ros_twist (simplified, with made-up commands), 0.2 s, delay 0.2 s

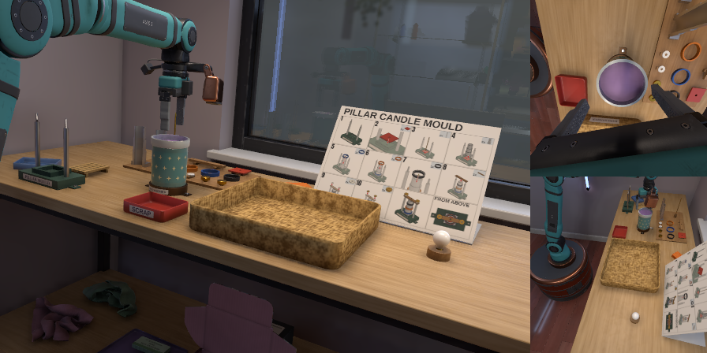R 792 104 189, -1 -1 -100, 95 31 -1, 110. Camera -238 -645 377, 88 40 -24, 43 -90 9

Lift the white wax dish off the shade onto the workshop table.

twist: {linear: {x: 0.001, y: -0.003, z: -0.002}, angular: {x: -0.02, y: 0.01, z: 0.01}}
gripper: {position: 0.110}
